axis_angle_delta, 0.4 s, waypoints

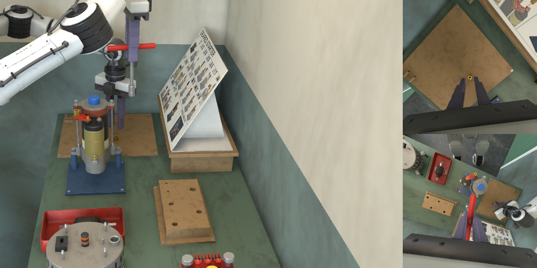R 533 -68 383, 2 8 -100, 21 98 8, 14. L 588 153 62, 0 0 -100, 50 -87 0, 26. Base. Camera -68 -1226 846, 52 71 -47, 82 -56 7

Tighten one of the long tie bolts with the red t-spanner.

right position: -2.8 5.1 -1.6; rotation: 0.02 0.01 1.00 23.1; gripper: 0.0
left position: 0.0 0.0 0.0
base: 0.0 0.0 0.0
